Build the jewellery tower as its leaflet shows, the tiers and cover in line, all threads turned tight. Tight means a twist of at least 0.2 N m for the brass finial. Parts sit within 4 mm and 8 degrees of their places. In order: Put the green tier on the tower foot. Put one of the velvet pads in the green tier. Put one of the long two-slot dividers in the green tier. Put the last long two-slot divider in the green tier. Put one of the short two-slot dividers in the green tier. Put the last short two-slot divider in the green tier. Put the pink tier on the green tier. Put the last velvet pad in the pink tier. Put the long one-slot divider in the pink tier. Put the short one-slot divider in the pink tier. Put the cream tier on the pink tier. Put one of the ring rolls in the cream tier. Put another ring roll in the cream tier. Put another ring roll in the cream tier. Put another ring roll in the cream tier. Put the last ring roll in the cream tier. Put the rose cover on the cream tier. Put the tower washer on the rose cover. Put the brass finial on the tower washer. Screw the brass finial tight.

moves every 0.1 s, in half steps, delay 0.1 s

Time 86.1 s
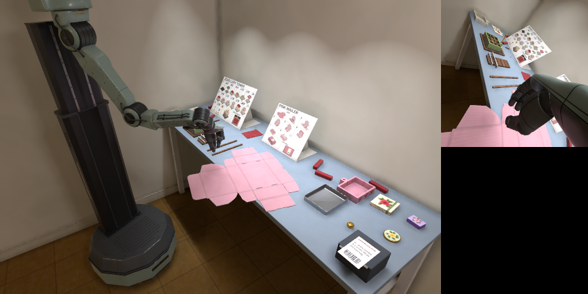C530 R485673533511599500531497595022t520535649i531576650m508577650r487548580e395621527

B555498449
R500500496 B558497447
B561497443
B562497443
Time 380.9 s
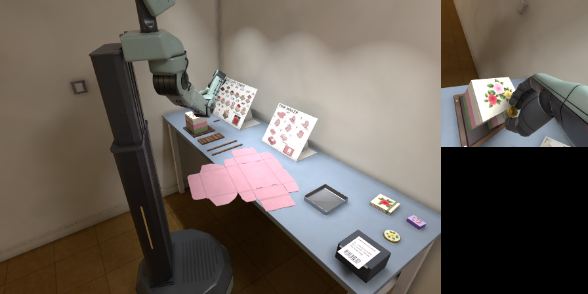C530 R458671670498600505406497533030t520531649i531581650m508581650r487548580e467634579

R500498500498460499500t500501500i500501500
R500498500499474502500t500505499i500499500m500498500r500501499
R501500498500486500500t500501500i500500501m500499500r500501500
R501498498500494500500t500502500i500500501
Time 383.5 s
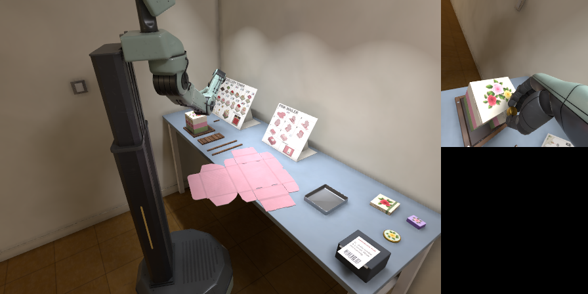C530 R458671670500600500411500545018t519537648i531574650m508574649r487550570e467633580

R498500499500574500500t502510497i499494498m500496499r500501498
R498500499501578498500r500501499
R498500499501578498500
R498500499501578498500
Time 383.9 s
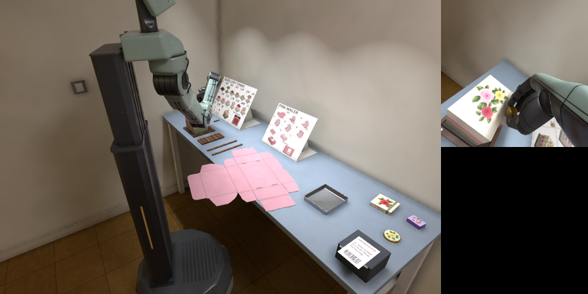C530 R458671670500600500449500586017t519537648i531574650m508573649r487551567e461647569

R498500499500578500500
R497500501500576500500
R497500501499576497500t503510498
R497500501499576497500
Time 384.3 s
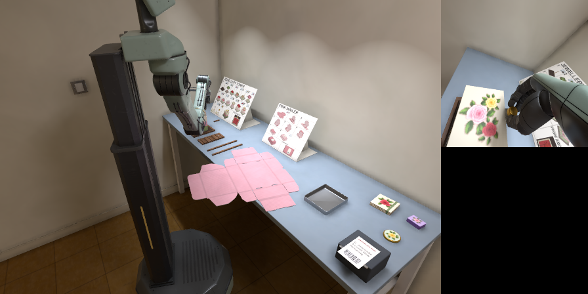C530 R458671670499600500513500599017t518537648i531573650m508573649r487551567e451653563

R497500501499578497500
R497500501499578497500
R497500501496578498500
R499500502496580498500
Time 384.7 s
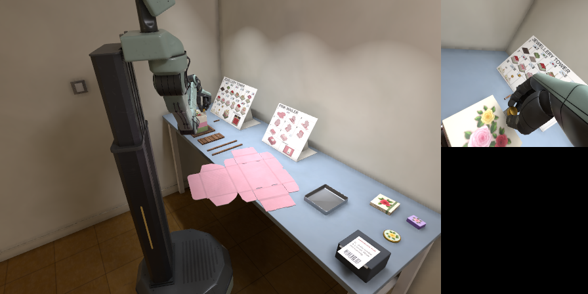C530 R458671670499600501560500580017t519537648i531574650m508573649r487551567e445652565

R498500504499580497500
R499500502499578497500t504510498
R499498502496574498500t504508498i499496499
R499498502496554498500t501504499i500498499m500499499
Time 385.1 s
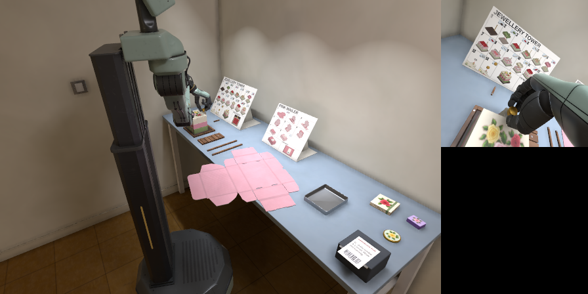C530 R458671670499600501595500531017t519537649i531573650m508573649r487551567e438642575

R499498502498528499500t499500500i500500499m500501500
R500498500498508499500t499499500i500501500
R500500500498492499500m500501500
R500500500497466501500t501499500i500501500m500501500
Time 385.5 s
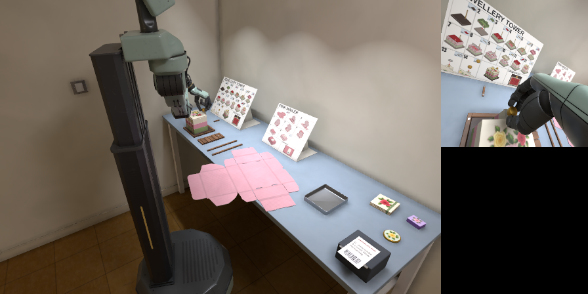C530 R458671670500600501600500505019t518536649i531575649m508574649r487551567e436635581

R499500497499438502500t501498500i500502500m500502500
R501500498500426500500t500497500i500503500m500503500
R501500498500422500500t500498500
R501500498500420500500m500502500r500499501
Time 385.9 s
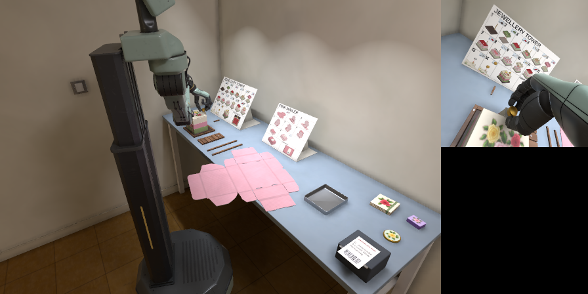C530 R458671670500600499590500544024t519534649i531577650m508577649r487551567e439644573

R501502498502420501500i500501500r500498506
R501500498502420501500r500497508
R501500498501422503500t501500500i499501500r500498508
R501500498499424502500r500499506
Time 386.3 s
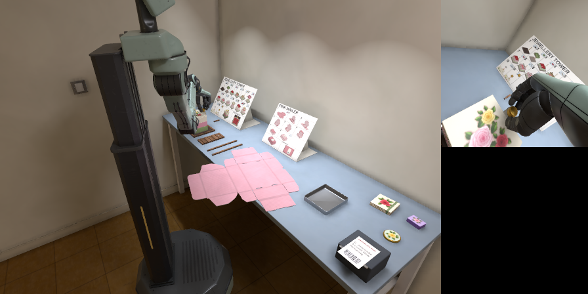C530 R458671670501600500548500588026t519533649i531579650m508579649r487549573e446652564

R503500499499424502500m500501500r500500504
R502502501501424503500
R500502500501424503500
R501500498499422502500r500500501
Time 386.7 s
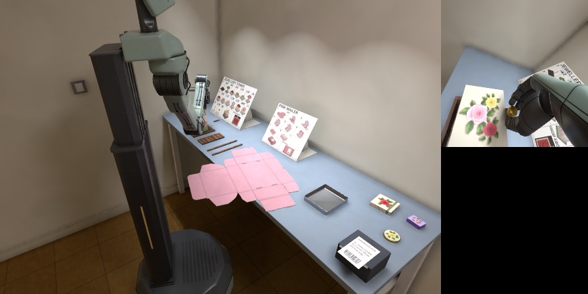C530 R458671670501600500492500600027t519533649i530579650m508579649r487548579e454652564

R503500499498422504500
R502498501498422504500
R502500501499424502500
R502500501499424502500
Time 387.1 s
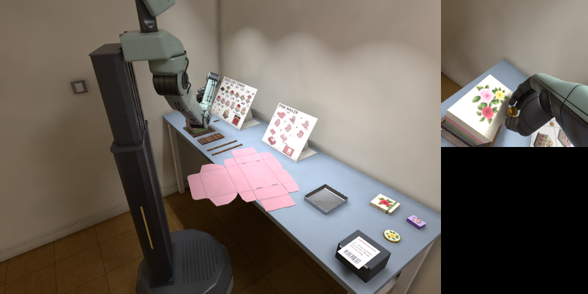C530 R458671670501600500437500578027t519533649i530579650m508579649r487548580e462645571

R500498500499432502500
R500496500499444502500
R501498498497452501500
R501498498498454499500
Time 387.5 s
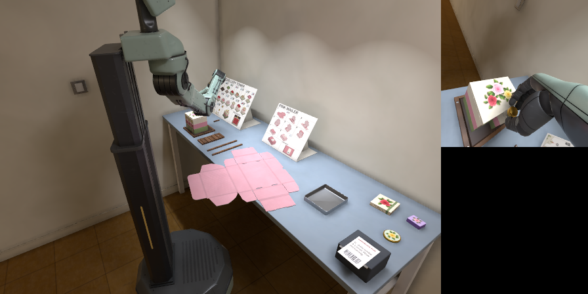C530 R458671670500600501407500537027t519533649i530579650m508580649r487548580e467631582

R500498500500460500500t500503500i500498500m500498500
R500498500500474500500t500505500i500496500m500496500
R500498500500488500500t500505500i500496500m500496500
R498500499500496500500t500504500i500496500m500496500
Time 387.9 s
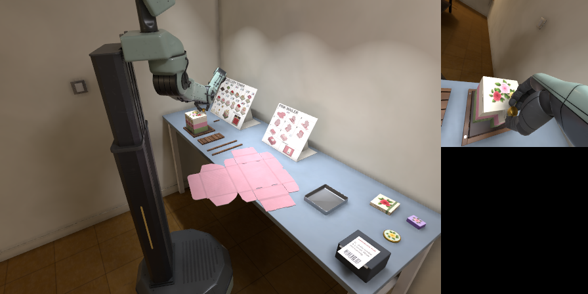C530 R458671670500600500400500509023t520535649i530577650m508578650r487548580e468618589

Rt500502499i501500500m501500500
Rt500506498i500499499m500499499r500500498
R500500500t501510497i499497499m500498499r500500496
R500500500500502500500m499497498
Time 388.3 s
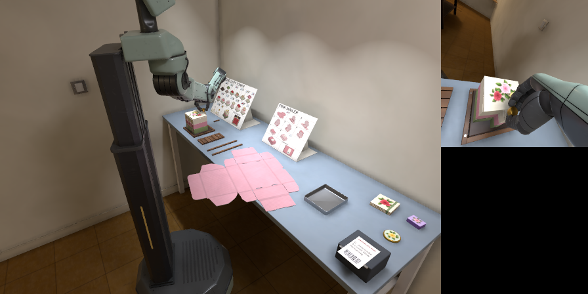C530 R458671670500600500400500507019t520537649i531575649m508576649r487548579e468617590

R500498500500508500500t501510498m500496499r500500496
R498498499500518500500i500497499r500500497
R498498499500534500500t500506499i500498500m500498500r500500497
R498500499500546500500i500498499m500497499r500501497
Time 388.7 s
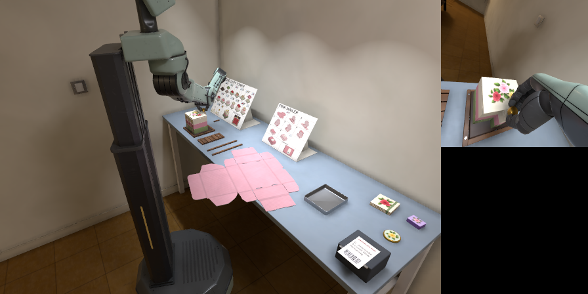C530 R458671670500600500402500522018t519538649i531574650m508576650r487548573e468624586

R498500499500548500500t501508498r500501497
R500500500500552500500t501509497i500497499m500496498r500501497
R500500500500562500500r500501497
R498500499500570500500t502510497i499496499m499495498
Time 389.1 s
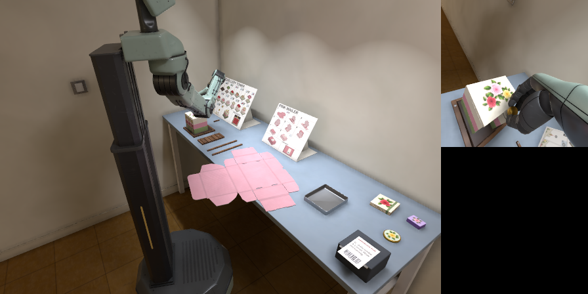C530 R458671670500600499420500560018t519538648i531574649m508576649r487550569e465638576

R498500499500574500500r500501498
R498500499501578498500r500502499
R500500500501578498500
R500500500501578498500
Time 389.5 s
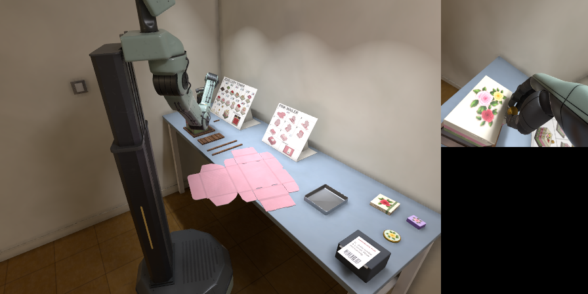C530 R458671670500600499459500591017t519538648i530574649m508575649r487551568e460647568

R500500500501578498500
R500500500500578500500
R500500500498578499500
R500500500499578497500
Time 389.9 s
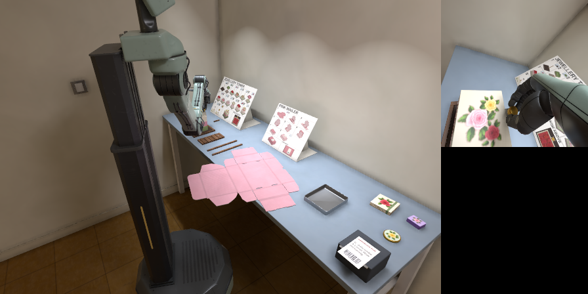C530 R458671670499600500518500598017t520538648i530574649m508575649r487552568e452653563

R500500500499578497500
R500500500499578497500
R500500500499580497500
R499500502498582499500
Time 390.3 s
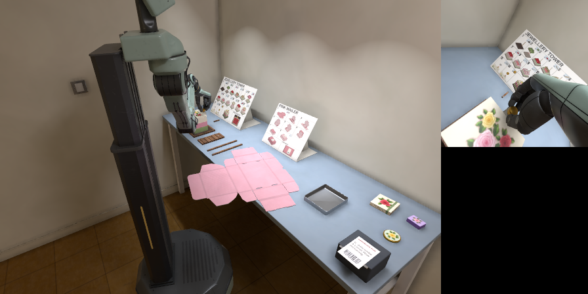C530 R457671670500600500576500565017t520538648i530574649m508575649r487552568e442649568

R500500500498580499500
R500500500498578499500t500509498
R500498500498560499500t500504499i500498499m500498499
R500498500500534500500t500499500i500501500m500500501
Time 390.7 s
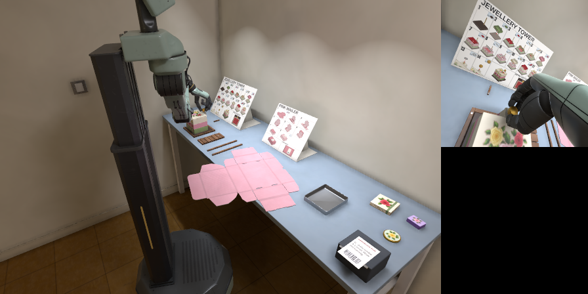C530 R458671670500600500599500515017t519538648i531574649m508576649r487552568e437637579

R501498498m500501500
R501498498500494500500i500501500
R501500498498470499500t500499500i500501500m500501499
R500500500500442500500i500502500m500502500
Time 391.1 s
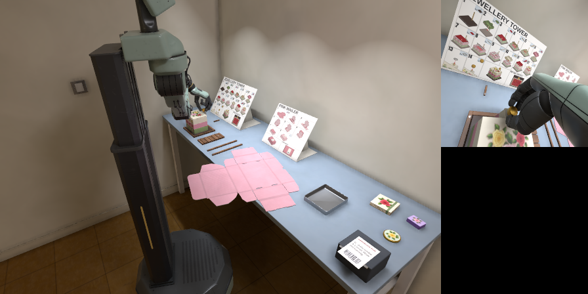C530 R458671670500600500599500514020t520537648i531576649m508577649r487552568e437636580

R501500498500426500500t500498500
R500500496500420500500t500499500m500501500
R499500497502418501500t500499500r500499502
R500500500502418501500t500499500i500501500r500498506
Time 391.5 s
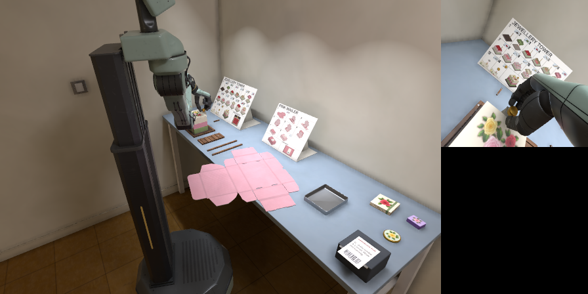C530 R457671670500600499576500565024t520535648i531577649m508578649r487552568e441647570

R502500501502420501500t500498500r500497508
R502500501501420503500r500498508
R501500498501420503500i500501500r500499506
R501498498501422503500
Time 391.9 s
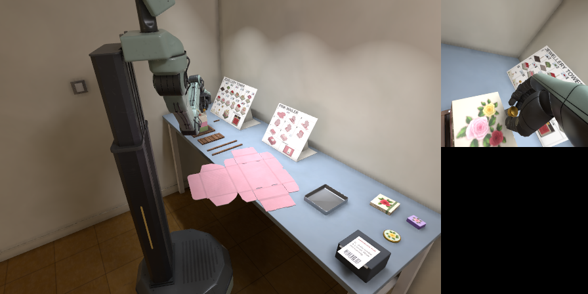C530 R458671670501600499518500598026t519533648i531578649m508578649r487549578e451653563

R500500500501422503500
R500498500501420503500r500500501
R502498501501420503500
R502500501499422502500m501501500
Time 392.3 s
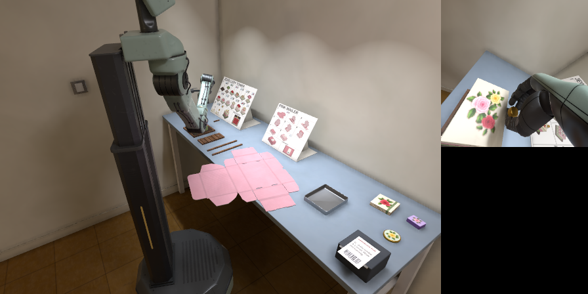C530 R458671670501600500459500591026t519533648i531579649m508578649r487549580e459649567

R502498501499422502500
R502498501499424502500
R500498500498428504500
R500498500498436504500
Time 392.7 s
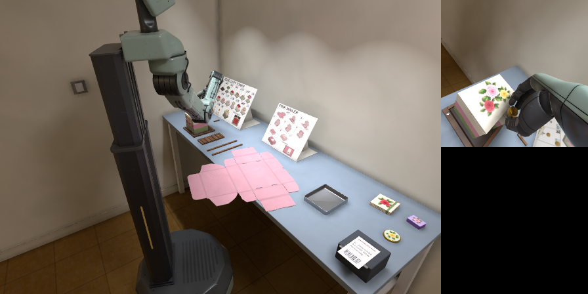C530 R458671670501600500420501560027t519533648i531579649m509579649r487549580e464640575

R500496500501446503500
R500498500502452501500
R500498500500454500500i500501500
R500498500498464499500t500503500i500498500m500497500
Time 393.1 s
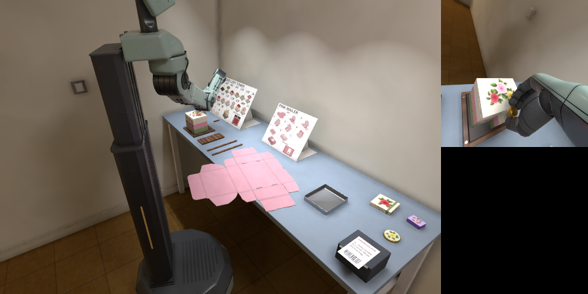C530 R458671670500600500402500522027t519533648i531579649m509579649r487549580e468627584

R500498500500478500500t500504500i500497500m500496500
R498498499500488500500
Rt500499500i500497500m500496500
R500498500500500500500i500497500
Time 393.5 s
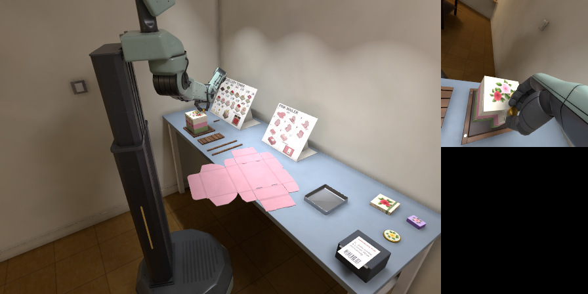C530 R458671670500600500400500506022t519535649i531576649m509576649r487549580e468617590

Rt500501500i500499501m500500501
Rt500506499i500501500m499500500r500500499
R501500498m499499499r500500496
Rt500506499i500499499m500497499
R498500499500504500500r500500496
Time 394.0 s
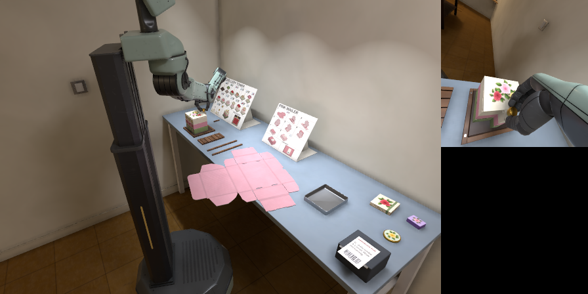C530 R458671670500600500400500506020t519536649i531575650m508575650r487549578e468617590

R498500499500510500500r500500497
R500500500500522500500r500501497
R500500500500536500500t501506499r500501497
R498500499500546500500t501506499i500499500
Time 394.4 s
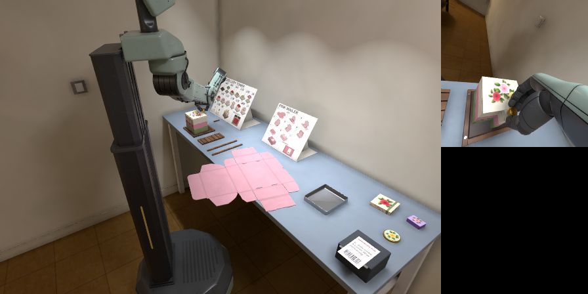C530 R458671670500600500401500515019t519536649i531574649m508574650r487549574e468621587

R499500497500548500500t502507499i499498500m500497499r500501497
R498500499500556500500t502508498r500501497
R498500499500566500500t502509497i499497499m499496498
R496500498500570500500t502509497r500501498
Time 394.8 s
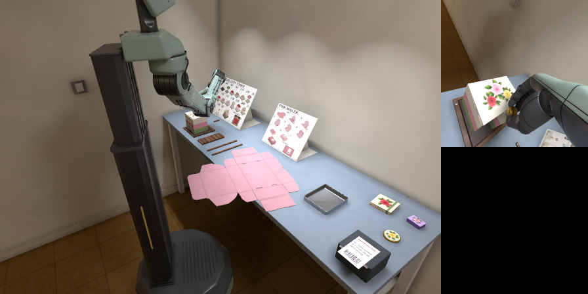C530 R458671670500600499418500557018t519537649i530574650m508574650r487551569e465639576

R496500498500574500500
R498500499501578498500
R498498499501578498500
R497498501501578498500
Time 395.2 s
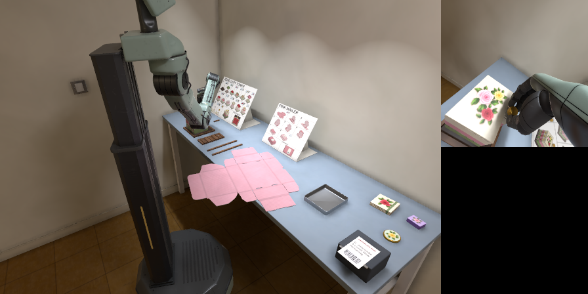C530 R458671670499600499455500589017t519538648i530574649m507574649r487551568e460648568

R497500501501578498500
R497498501501578498500
R497498501499578497500
R497498501499578497500
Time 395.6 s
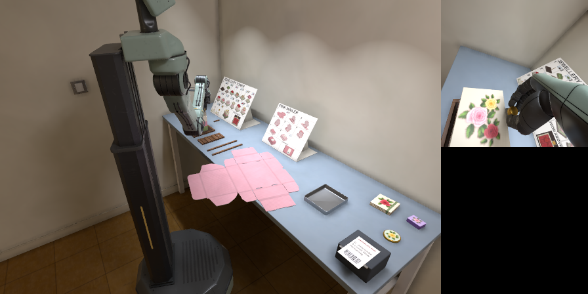C530 R458671670499600500513500599017t519538648i530574649m507574649r487551568e452653563

R497498501499578497500
R497498501499578497500
R499498502499580497500
R499498502498582499500
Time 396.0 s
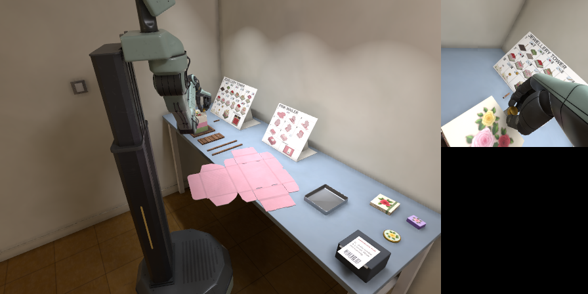C530 R458671670499600500567500575017t519538648i530574649m507574649r487551568e444651566

R499498502498580499500
R499498502497578496500t502507499r500500499
R499498502497556496500t501503500i500499500m500499500
R500498500498530499500t500500499i500501500m500501500r500500501
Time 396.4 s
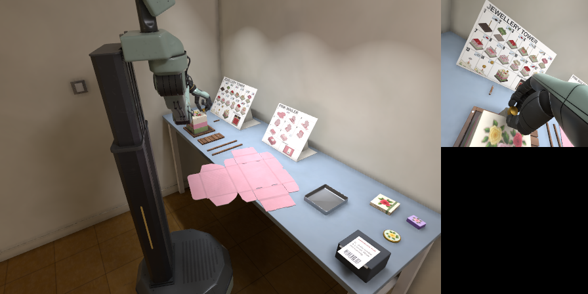C530 R458671670499600501597500523017t519538648i530574649m507574649r487551568e438640577

R501498498498508499500t500499500r500500501
R501498498498492499500i500501500m500501500
R500498500500464500500t500499500i500501500m500501500
R500500500500438500500t500499500i500502500m500502500
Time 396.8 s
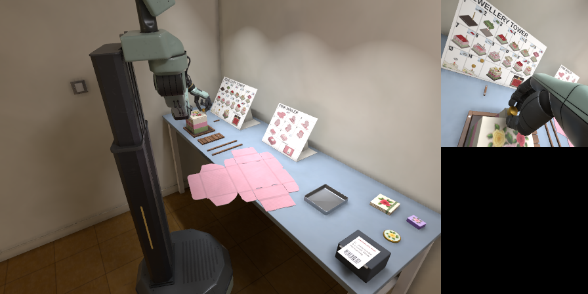C530 R458671670500600500599500513020t519536648i531576649m507575650r487551568e437637579

R499500497500424500500i500501500
R501500498500420500500
R501500498499420502500m500501500r500499501
R501500498501420503500t500499500r500499504
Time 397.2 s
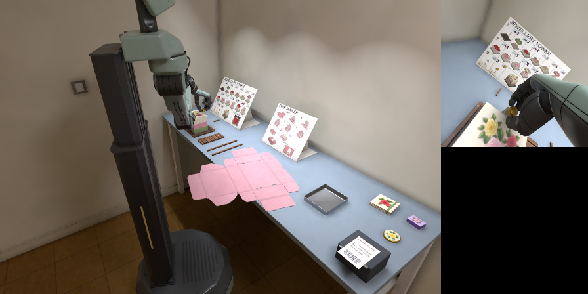C530 R457671670501600499578500562022t519536648i531577649m507577650r487551568e441648569

R501500498502420501500i500501500r500498506
R503500499502422501500t500498500m501501500r500499506
R503500499501422503500i500502500r500499506
R500500500499422502500r500499505
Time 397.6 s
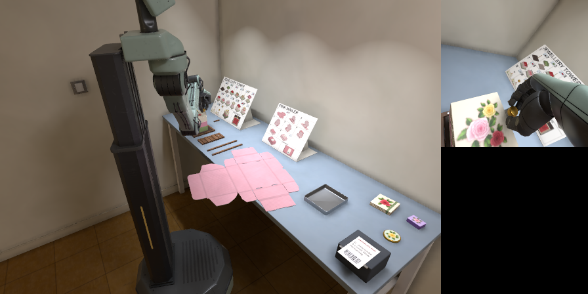C530 R458671670501600500522500598025t519534648i531578649m508578650r487549575e451653563

R500500500499422502500
R502500501498422504500
R503500499498422504500r500500501
R503500499501422503500
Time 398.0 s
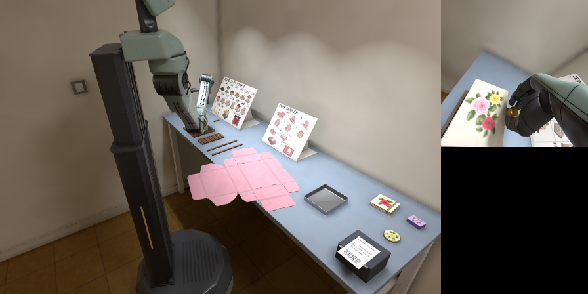C530 R458671670501600500463501593026t519534648i531579649m508579650r487548579e459648568

R502500501501424503500
R502500501498426504500
R500498500496428503500
R500498500497436501500
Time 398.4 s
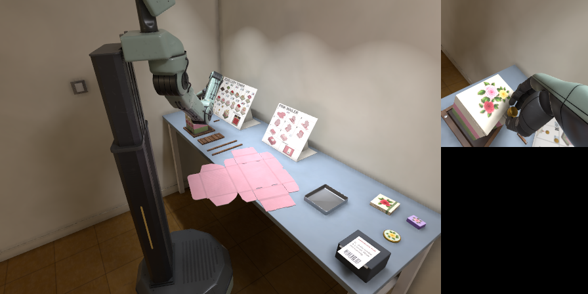C530 R458671670501600501422500563026t519534648i531579649m508579650r487548579e465640575

R500498500500446500500
R501498498499452502500
R501498498499456502500t501501500m500498500
R500498500500468500500t501503500i500497500m500495500
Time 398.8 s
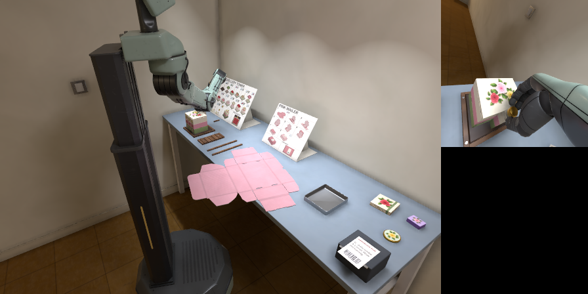C530 R458671670500600500403500523026t519534648i531579649m508579650r487548580e468625585

R498498499500482500500
R498498499500492500500t500503500i500497500m500496500
Rt500498500i500497500
Ri500497500m499500500
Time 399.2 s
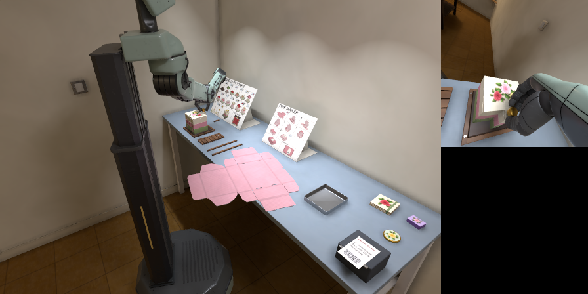C530 R458671670500600500400500506021t519535648i531576649m508575650r487548579e468617590

Rt500502500i500501501m500499500
Rt501506499i500501500m500497499r500500498
Rt501508498i500499499m500496498r500500496
R501500498500502500500t500505499i500499499m500497499
R500500500500506500500t500505499i500499500m500496499r500500496
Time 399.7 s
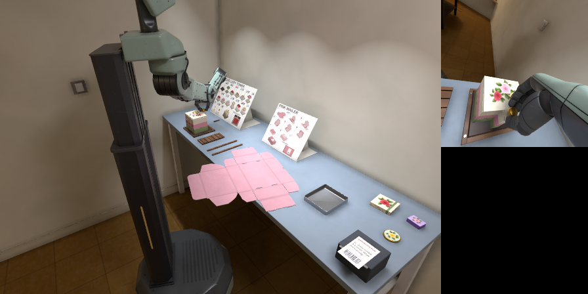C530 R458671670500600500400500507019t520536648i531574649m508574650r487549577e468617590

R500498500500514500500t500505499r500500497
R500500500500530500500r500500497
R500500500500542500500t501506499r500501497
R499500497500548500500t501507499i500499499r500501497
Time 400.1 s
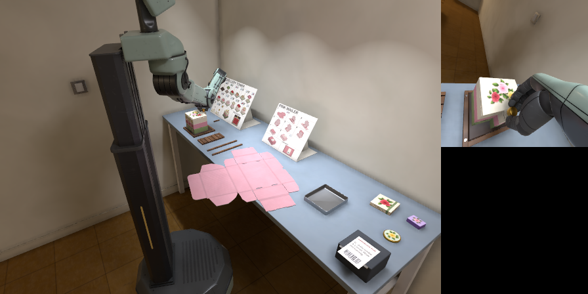C530 R458671670500600500404500527019t519536648i531575650m509573650r487549572e468627584

R499500497500552500500t501508498i500498499m499495498r500501497
R499500497500560500500t501509498i499497499r500501497
R498500499500568500500t502509498m499494498
R498500499500574500500m500494497r500501498
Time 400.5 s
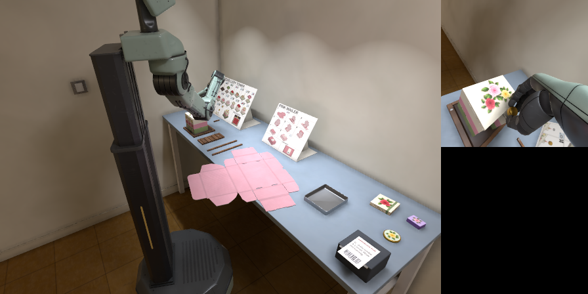C530 R458671670500600500426500567018t519537648i530574649m508573650r487550569e464641574

R498500499500576500500t502509498r500501499
R498500499501578498500
R498500499501578498500
R498500499501578498500
